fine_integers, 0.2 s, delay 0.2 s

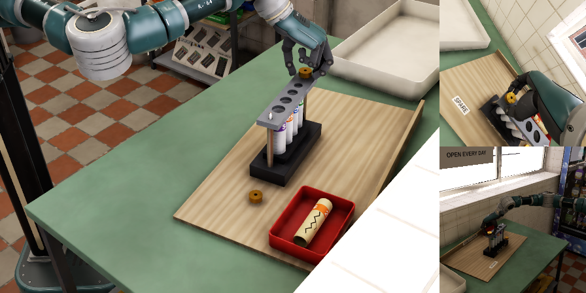R 688 -243 179, -2 -1 -100, 98 -18 -2, 33, tips 15 22 124, 24 70 125, 7 70 125, -10 41 61, -22 40 56. Base. Camera 530 -1219 748, -3 79 -61, 100 -1 -5
68828,-24278,17926,-24148,-20037,379,3281,1503,2248,12416,2398,7027,12505,675,7030,12516,-969,4068,6126,-2160,3975,5625,0,0,0

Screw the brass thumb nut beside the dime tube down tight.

68874,-24208,18025,-14675,-27685,249,2333,1509,2785,12416,2398,6631,12506,676,6544,12517,-969,4064,6656,-2116,3928,5886,3,-2,-5
